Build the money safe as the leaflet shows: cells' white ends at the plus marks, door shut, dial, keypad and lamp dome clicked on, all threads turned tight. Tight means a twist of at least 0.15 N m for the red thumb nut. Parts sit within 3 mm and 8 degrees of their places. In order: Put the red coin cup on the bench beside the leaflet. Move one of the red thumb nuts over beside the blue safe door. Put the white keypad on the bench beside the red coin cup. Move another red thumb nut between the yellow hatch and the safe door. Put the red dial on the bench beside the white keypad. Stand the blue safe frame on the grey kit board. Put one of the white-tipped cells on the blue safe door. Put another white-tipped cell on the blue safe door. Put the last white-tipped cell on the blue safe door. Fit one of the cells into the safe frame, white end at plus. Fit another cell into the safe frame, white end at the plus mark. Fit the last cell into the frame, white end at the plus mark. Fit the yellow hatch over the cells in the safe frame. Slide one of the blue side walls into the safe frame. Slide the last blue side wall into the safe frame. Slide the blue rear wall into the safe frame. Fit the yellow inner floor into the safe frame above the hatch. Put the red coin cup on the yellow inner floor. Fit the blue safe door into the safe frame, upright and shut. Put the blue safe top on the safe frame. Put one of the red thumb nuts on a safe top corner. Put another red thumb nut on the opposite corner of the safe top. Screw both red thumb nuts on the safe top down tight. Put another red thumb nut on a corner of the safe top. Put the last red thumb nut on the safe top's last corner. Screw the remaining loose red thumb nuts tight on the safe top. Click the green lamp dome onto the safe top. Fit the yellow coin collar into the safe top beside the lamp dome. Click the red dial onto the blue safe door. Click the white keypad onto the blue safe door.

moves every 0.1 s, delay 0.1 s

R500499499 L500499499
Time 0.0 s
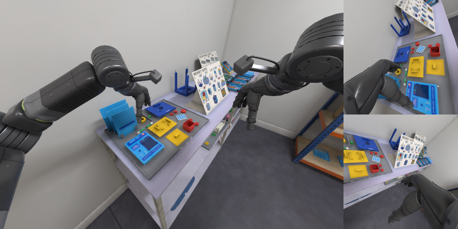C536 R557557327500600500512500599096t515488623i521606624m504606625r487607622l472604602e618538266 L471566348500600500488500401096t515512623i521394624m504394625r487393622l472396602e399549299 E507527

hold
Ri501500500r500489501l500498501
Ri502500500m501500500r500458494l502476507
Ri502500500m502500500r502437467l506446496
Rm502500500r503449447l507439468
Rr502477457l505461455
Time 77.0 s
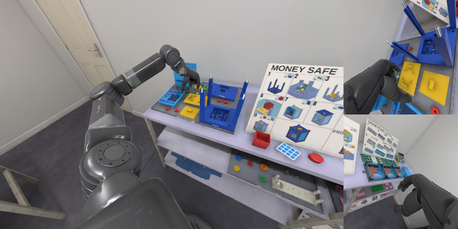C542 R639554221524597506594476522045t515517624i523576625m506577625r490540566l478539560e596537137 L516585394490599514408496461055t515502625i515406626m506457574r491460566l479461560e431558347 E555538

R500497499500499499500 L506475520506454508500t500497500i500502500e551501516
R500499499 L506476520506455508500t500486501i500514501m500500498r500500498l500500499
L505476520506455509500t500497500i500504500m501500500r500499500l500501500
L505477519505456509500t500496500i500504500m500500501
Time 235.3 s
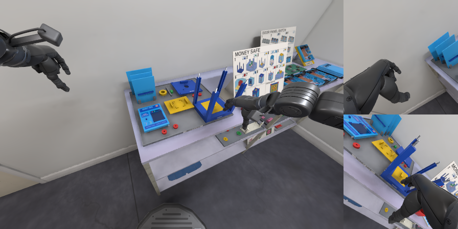C546 R570596336508599511458493590096t515488623i521602625m504606625r488606622l472605602e632540254 L414550337491597524533526409040t515491625i515415625m506456574r490460566l479461559e371548262 E500538

hold
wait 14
R494486505499501502500t500503501i500501500m500497500r500497500l500498501
R487473512498502504500t500505502i500499500r500498500
R483464516497502505500i500498500m500495500r500496500l500497502e488480518
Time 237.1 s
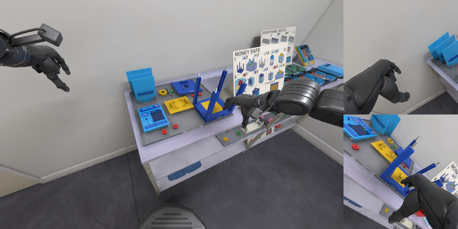C546 R568593338506599510458493591096t515489623i521602625m504605625r488605622l472603603e631539254 L414550337491597524533526409040t515491625i515415625m506456574r490460566l479461559e370548262 E500538

R483464517497503505500t500505501i500501500m499500500r500495500l500496502e486477518
R483464517497503505500t500509502i500499501m500499500
R483465516497503505500t500503500i500495500m500496500l500501500
R483466515497502505500t500502499i500496500r500496500l500500501
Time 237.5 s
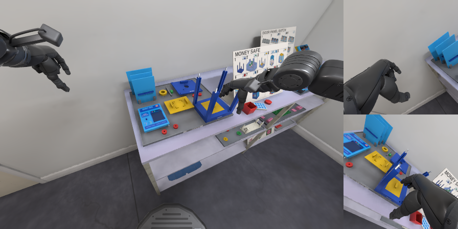C546 R561579344500600506462495592090t515497625i521601626m504603625r488600622l472599605e626531261 L414550337491597524533526409040t515491625i515415625m506456574r490460566l479461559e371548262 E500538

R482468515498502505500i500497499m500494500l500495502
R480468516497503504500t500502499i500498499m500495500r500496500l501493503
R477467518497503504500t500505500i500496500m500495500r500496500l500496502
R475468519496503504500t500506500i500495500m500495500r500496500l500498501e474481522
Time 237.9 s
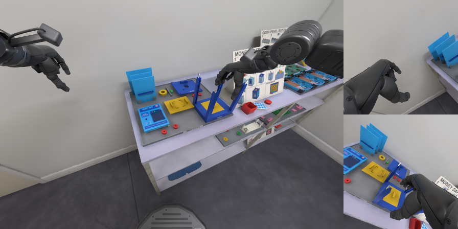C546 R554567351494600501466497594081t515499624i521595625m504595625r488595622l473592608e620525268 L414550337491597524533526409040t515491625i515415625m506456574r490460566l479461559e370548262 E500538

R474471518497503504500t500506500i500495500m500495500r500496500l499497501e473482521
R473472518497503503500t500505500i500495500m500495500r500496500l500496501e471483521
R472474517497503502500t500505500i500495500m500495500r500494500l500495501e470485520
R471476517497503502500t500505500i501495500m500495500r500496500l500496500e467486521
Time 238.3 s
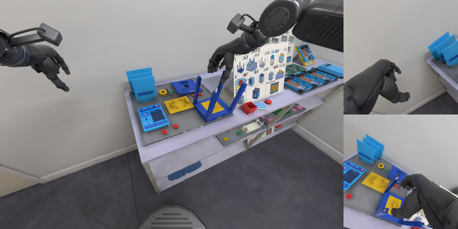C546 R543556358489599497469500595068t515506624i520589625m504589625r488590622l473588609e610518276 L414550337491597524533526409040t515491625i515415625m506456574r490460566l479461559e371548261 E500538

R469478517497504501500t500505500i501495500m500495500r500496500l500496500e464486520
R467479517497504501500t500505500i500495500m500495500r500496500l500496500e461487520
R466481516498504500500t500505500i500495500m500495500r500493500l500496500
R465485515498505499500t500504500i500495500m500495500r500495500l500496500
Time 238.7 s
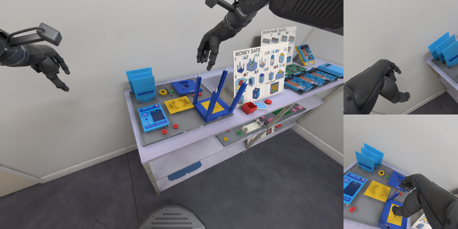C547 R531547365488599493474504596056t515512624i521582625m504583625r488584622l473583609e596512284 L414549337491597524533526409040t515491625i515415625m506456574r490460566l479461559e371548261 E500538

R464488514499505498500t500504500i500495500m500495500r500495500l500496500
R462491514500506497500t500504500i500495500m500495500r500495500l500496500
R461495513501507497500t500504500i500495500m500495500r500495500l500496500
R462502512502508496500t500504500i500495500m500495500r500495500l500496500e452495509
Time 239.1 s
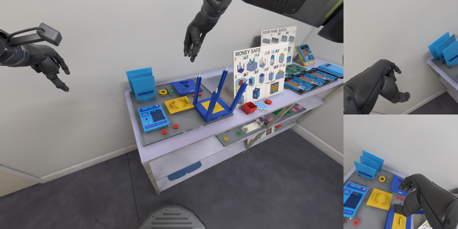C547 R516543371490599492481506598045t515517624i521576625m504577625r488577622l472577609e579510291 L414550337491597524533526409040t515491625i515415625m506456574r490460566l479461559e371548261 E500538

R464508510503509496500t500506500i500495500m500495500r500494500l500496500
R466514508505509495500t500504500i500495500m500495500r500494500l500496500
R468519506506509495500t500504500i500495500m500495500r500494500l500495500
R473520504506508496500t500504500i500495500m500495500r500495500l500495500
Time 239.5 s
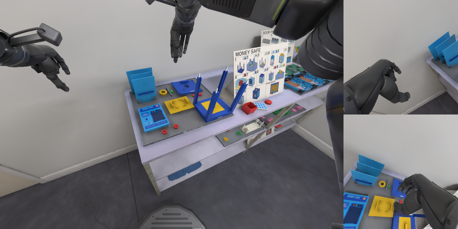C546 R502548375496600497493503600033t515522624i521570625m504570625r488570622l472572609e562509294 L414550337491597524533526409040t515491625i515415625m506456574r490460566l479461559e371548261 E500538

R479516503505507497500t500504500i500496500m500496500
R488510501503505498500t500504500
R494505500i500498500
Rt501508498i500495499m500497499
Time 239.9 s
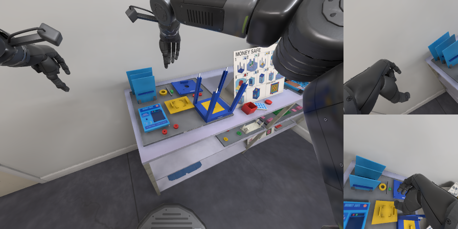C547 R495554377500600502502498600024t515527624i521565625m504566625r488566622l472568609e553510295 L414550337491597524533526409040t515491625i515415625m506456574r490460566l479461559e371548261 E500538

R500500499t500501500i500499500m500499500
Ri500502500
Rm500501500
hold
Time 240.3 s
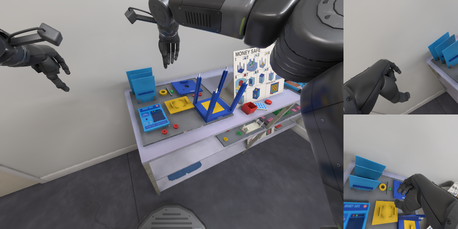C546 R494554377500600502502498600021t515529624i521565625m504565625r488566622l472568609e552511296 L414550337491597524533526409040t515491625i515415625m506456574r490460566l479461559e371548261 E500538

B501498504
B505490515
B510480531
R505500500500500500500 B515470547
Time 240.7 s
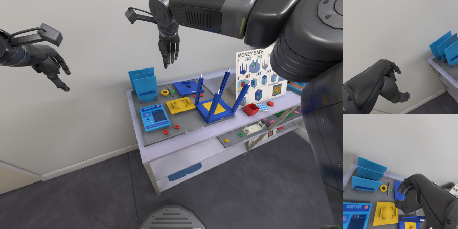C546 R495554377500600503502497600022t515528624i521566625m504565625r488566622l472568609e553511295 L414550337492597525533526409040t515491625i515415625m506456574r490460566l479461559e372548263 E500538

B519463559
B522459566
B523458569
B523459568
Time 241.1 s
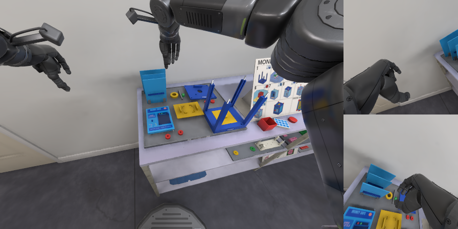C546 R495554377500600502502498600022t515528624i521566625m504565625r488566622l472568609e551511293 L414549337491597524532526409040t515491625i515415625m506456574r490460566l479461559e370548265 E500538

B521462561
B517469550
B512477537
B506488520
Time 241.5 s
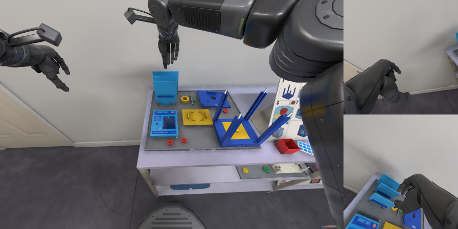C547 R494554377500600502502498600022t515528624i521566625m504565625r488566622l472568609e550511294 L413550337491597524533526409040t515491625i515415625m506456574r490460566l479461559e370548262 E500538

hold
hold
hold
hold
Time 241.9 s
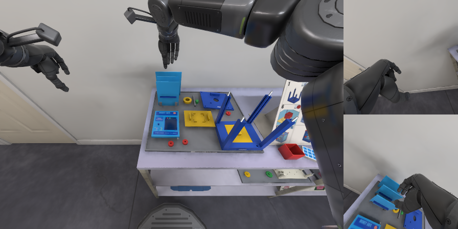C546 R494554377500600503502497600022t515528624i521566625m504565625r488566622l472568609e552510296 L414550337491597525533526409040t515491625i515415625m506456574r490460566l479461559e371548261 E500538

hold
hold
hold
hold
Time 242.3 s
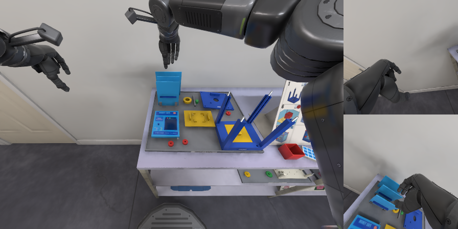C547 R495554377500600502502498600022t515528624i521566625m504565625r488566622l472568609e551510295 L414550337491597524533526409040t515491625i515415625m506456574r490460566l479461559e371548261 E500538

R500513498
R499528498
R500537499
R500532499
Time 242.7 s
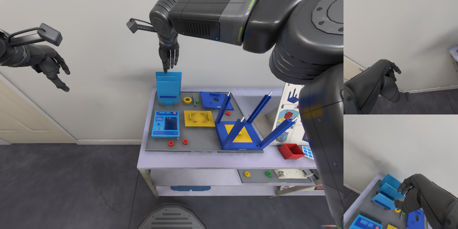C546 R494561377500600502502498600022t515528624i521566625m504565625r488566622l472568609e553512297 L414550337491597524533526409040t515491625i515415625m506456574r490460566l479461559e371548262 E500538

R501522498
R500510498
R501502499
Re497499499
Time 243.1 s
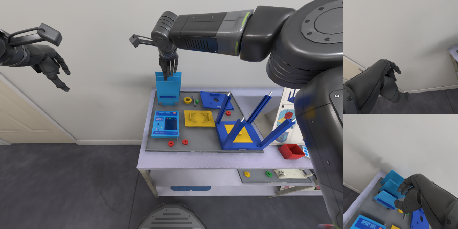C547 R494569377500600503502497600022t515528624i521566625m504565625r488566622l472568609e554515298 L414550337491597524533526409040t515491625i515415625m506456574r490460566l479461559e371548261 E500538

hold
hold
hold
R501511498
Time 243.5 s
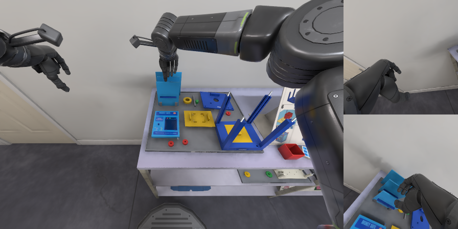C546 R494569377500600503502497600022t515528624i521566625m504565625r488566622l472568609e553515298 L414550337491597524533526409040t515491625i515415625m506456574r490460566l479461559e371548261 E500538

R502522498501500500500
R502527498e505516508
R502521499
R501512499
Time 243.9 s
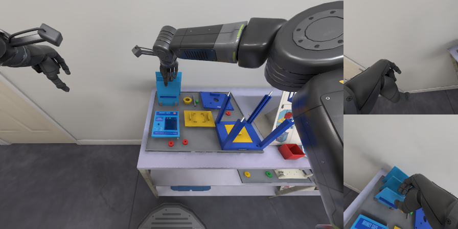C547 R494577377500600503502497600022t515528624i521566625m504565625r488566622l472568609e554517299 L414550337491597524533526409040t515491625i515415625m506456574r490460566l479461559e371548261 E500538

hold
hold
Rt500503500i500498500m500498500r500496500l500497500
Rt500505500i500496500m500496500r500494500l500494500
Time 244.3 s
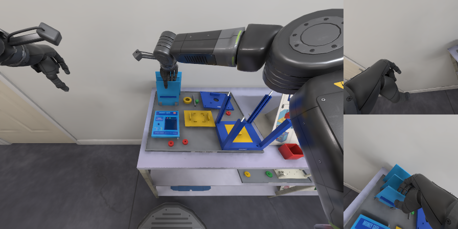C547 R494579377500600503502497600022t515528624i521566625m504565625r488566622l472568609e555519300 L414549337491597525533526409040t515491625i515415625m506456574r490460566l479461559e371548261 E500538

Rt500505500i500496500m500496500r500494500l500494500
Rt500504500i500495500m500496500r500494500l500494500
Rt500504500i500495500m500496500r500494500l500494500
Rt500504500i500495500m500496500r500494500l500494500
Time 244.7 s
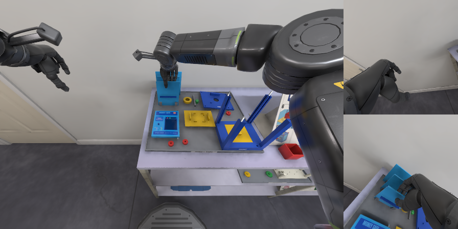C547 R494579377500600503502497600012t515534624i521560625m504560625r488558622l472560610e555519300 L414550337491597524533526409040t515491625i515415625m506456574r490460566l479461559e371548261 E500538

Rt500504500i500495500m500495500r500494499l501494500
Rt500504500i500495500m500495500
Ri500495500m500495500r500499500
Rt500499500i500495500m500495500
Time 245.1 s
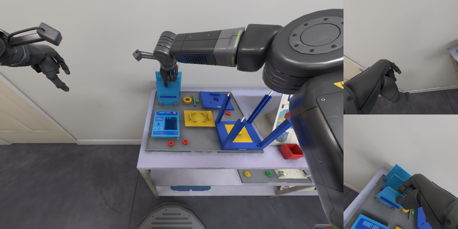C547 R494579377500600503502497600003t515537625i521554626m504554625r488553622l473554610e555519300 L414550337491597524533526409040t515491625i515415625m506456574r490460566l479461559e371548261 E500538

Rt500507497i500497498m500500499r500498499l500498500
Rt501515495i499495497m500499498
Rt502520493i499494497m500498498r500497499
Rt502518494i499493497l500498499
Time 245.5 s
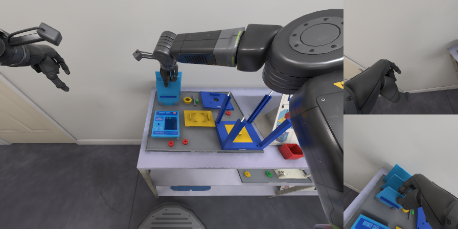C547 R494579376500600503502497600000t515538624i521553625m504554625r487553622l472553610e555519300 L414550337491597524533526409040t515491625i515415625m506456574r490460566l479461559e371548261 E500538

R501498499t502516494i500492497m500496498
R501495499r501496498l501497499
R501491499l501498499
R502480499i499492497
R502470499
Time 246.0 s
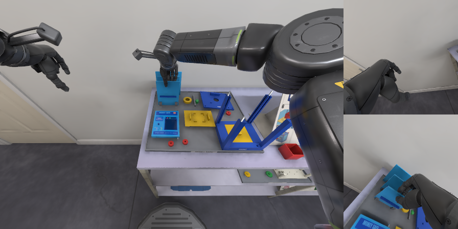C547 R494578376500600503502497600000t515539624i522553625m504553625r488553622l472552609e555519300 L414550337491597524533526409040t515491625i515415625m506456574r490460566l479461559e371548261 E500538

R502466499
R501469499
R501479498t501516494i499491496r500499500
R501488499
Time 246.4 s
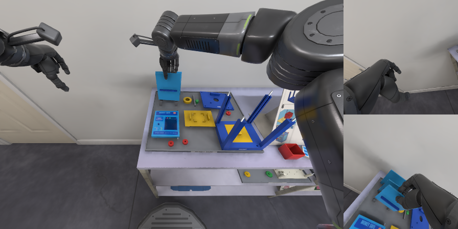C547 R494567377500600503502497600000t516539624i521554626m504553624r488551621l473551609e555516299 L414549337491597525533526409040t515491625i515415625m506456574r490460566l479461559e371548261 E500538

hold
hold
hold
E492500
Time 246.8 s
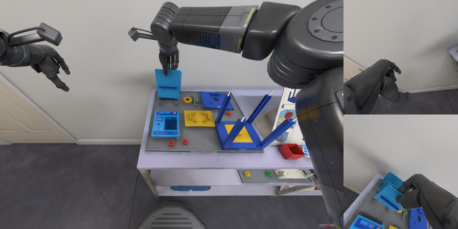C547 R494564377500600503502497600000t516540624i521554625m504553624r488552622l473551609e555515298 L414550337491597524533526409040t515491625i515415625m506456574r490460566l479461559e371548261 E500538

E470500
R501498499 E443500
E425500
E429500
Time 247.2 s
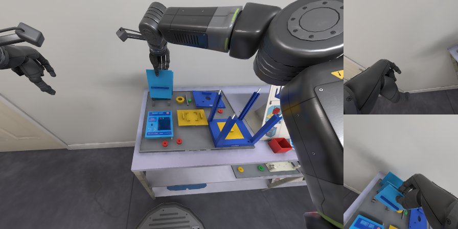C546 R480564375500600503492497600000t516540624i521554625m504553624r488552622l473551609e548515303 L404550328489597523541526413040t515491625i515415625m506456574r490460566l479461559e369548249 E494538

E453500
hold
hold
hold
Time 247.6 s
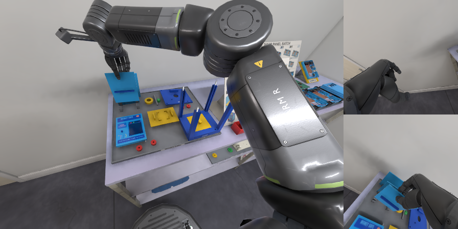C546 R446564366499600503469497595000t516540624i521554625m504553624r488552622l473551609e529515312 L383550302484597520561526425040t515491625i515415625m506456574r490460566l479461559e368548217 E480538

Rt500515494i499490496m500497499r500498499l500501500
hold
hold
R516480497497494497500
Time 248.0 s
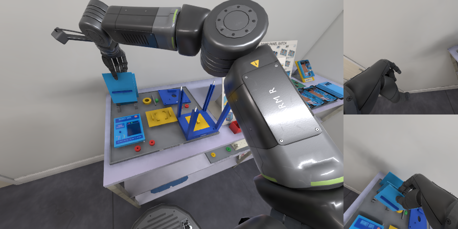C546 R445564366499600503468497595000t516540624i521554625m504553625r487552621l473551609e528515313 L382550301484597520561526425040t515491625i515415625m506456574r490460566l479461559e368548216 E480538

R530461495494489493500e519487499
R541447495492485492500e523481497
R541450493491484492500
R542451492491482492500
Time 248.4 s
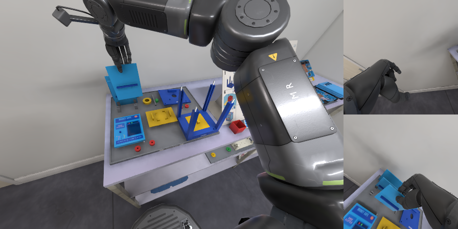C546 R454553364506600497457505590000t516540624i521554625m504553625r487552621l473552609e535511312 L383550301484597520561526426040t515491625i515415625m506456574r490460566l479461559e368548216 E480538

R543453490491479492500
R545454488491477494500
R547458485491475496500
R550461482491472498500
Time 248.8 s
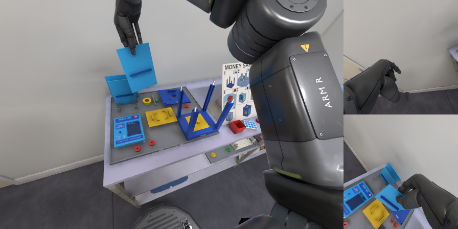C546 R470535361518598489436520574000t516540624i521554625m504553625r487552621l473552609e543507311 L382550302484597520561526425040t515491625i515415625m506456574r490460566l479461559e368548216 E480538

R552464479491468499500e527496498
R553470476493465502500e533498500
R553476474494463505500e539503501
R554484471496461509500e548511504
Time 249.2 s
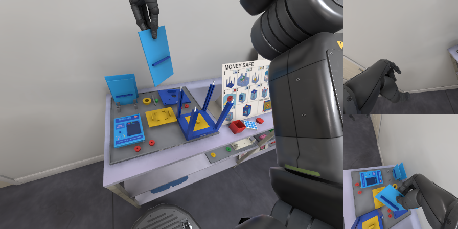C546 R492520352523596488410526534000t516540624i521554625m504553625r487552621l473552609e559505311 L382550301484597520561526425040t515491625i515415625m506456574r490460566l479461559e368548216 E480538

R554493470497460512500e552519505
R552505469499460514500t499514494e555527505
R548513470501462515500
R537517476501470513500
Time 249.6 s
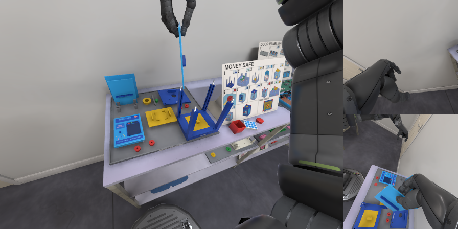C546 R509518342514599495402513488000t515540624i521554625m504553625r487552621l473552609e575511312 L382550301484597520561526425040t515491625i515415625m506456574r490460566l479461559e367548216 E480538

R526516483500479510500
R513511491500489505500
R504506496
R500502498
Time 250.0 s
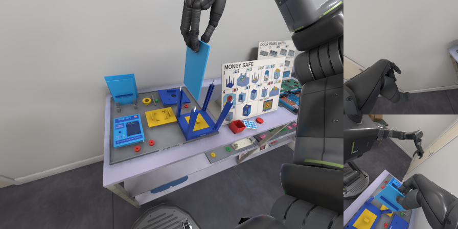C546 R519524335501600499409500458000t515539624i521554625m504553625r487552621l473552609e588522313 L382550302483597520561526425040t515491625i515415625m506456574r490460566l479461559e367548216 E480538

R500501498499500500500
hold
hold
hold
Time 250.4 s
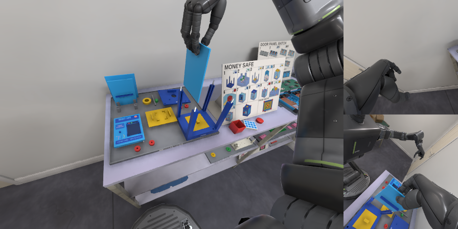C546 R519525335500600498410500457000t515539624i521554625m504553625r487552621l473552609e588522313 L382550302484597520561526425040t515491625i515415625m506456574r490460566l479461559e367548216 E480538

hold
R500504501499500501500
R499509502498500502500
R500512502
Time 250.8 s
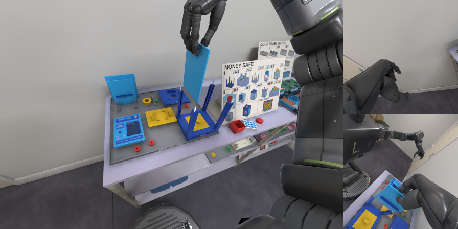C546 R519526335500600497410499457000t515539624i521554625m504553625r487552621l473552609e588523313 L382550302484597520561526426040t515491625i515415625m506456574r490460566l479461559e367548216 E480538

R500511500
R501510499500500501500
R501508498
R501505499
